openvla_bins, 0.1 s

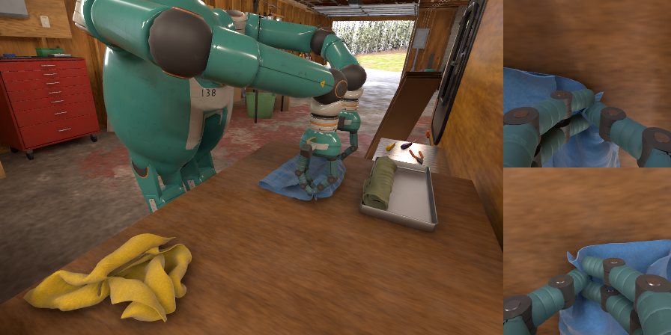R 148 49 643, -3 91 41, -84 -25 48, 0, tips 0 -7 145, 12 3 146, -12 1 146. L 269 -33 837, -3 92 40, 84 24 -48, 0, tips 0 7 145, 12 -2 145, -12 -4 146. Base. Camera 1138, 3 -91 -41

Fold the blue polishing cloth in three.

128 127 128 128 128 128 0 128 128 128 128 128 128 128 128 128 128 128 128 128 128 128 0 128 128 128 128 128 128 128 128 128 128 128 128
